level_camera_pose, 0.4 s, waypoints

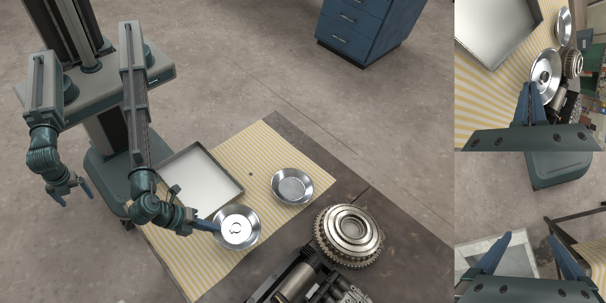R -506 919 489, 0 100 1, 94 0 33, 80. L -27 847 355, 72 69 8, 69 -72 7, 3. Camera 1673, 1 79 61, 100 -1 0
R374730372500600501594500533080 L493712339572569508569428507003

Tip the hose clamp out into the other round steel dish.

L506711351572569488568428490000
